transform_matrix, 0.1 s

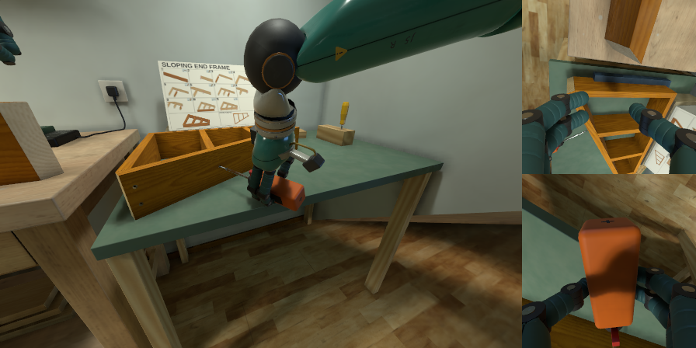R 524 -28 52, 40 -5 -91, -72 60 -35, 35, tips 0 -24 144, 12 28 147, -12 28 147. L 481 353 290, 35 1 -94, 82 49 31, 44, tips 0 31 145, 12 -30 147, -12 -30 147. Base. Head 0 25. Camera 198 0 233, 91 0 -42, 0 -100 0
right matrix: -0.569 -0.716 0.404 0.524 -0.795 0.605 -0.048 -0.028 -0.210 -0.348 -0.913 0.052; gripper: 0.035; thumb: 0.000 -0.024 0.144; index: 0.012 0.028 0.147; middle: -0.012 0.028 0.147
left matrix: -0.464 0.815 0.347 0.481 0.871 0.491 0.010 0.353 -0.162 0.307 -0.938 0.290; gripper: 0.044; thumb: 0.000 0.031 0.145; index: 0.012 -0.030 0.147; middle: -0.012 -0.030 0.147
base: 0.000 0.000 0.000
head: 0.000 0.435

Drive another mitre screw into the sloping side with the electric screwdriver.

right matrix: -0.568 -0.716 0.404 0.529 -0.795 0.604 -0.047 -0.022 -0.211 -0.348 -0.913 0.053; gripper: 0.020; thumb: 0.000 0.010 0.127; index: 0.012 -0.001 0.136; middle: -0.012 -0.002 0.135
left gripper: 0.043; index: 0.012 -0.030 0.146
